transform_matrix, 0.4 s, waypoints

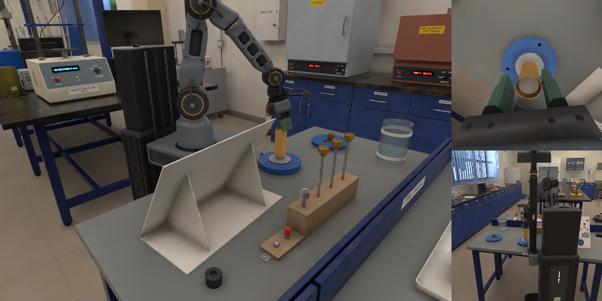R 327 212 997, 22 17 -96, 63 -78 1, 47. Base. Camera 726 -755 1334, -53 75 -39, 83 56 -3
matrix: 0.747 0.627 0.223 0.327 0.604 -0.779 0.169 0.212 0.279 0.008 -0.960 0.997; gripper: 0.047
base: 0.000 0.000 0.000

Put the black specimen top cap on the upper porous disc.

matrix: 0.747 0.627 0.222 0.324 0.604 -0.779 0.169 0.209 0.279 0.008 -0.960 1.013
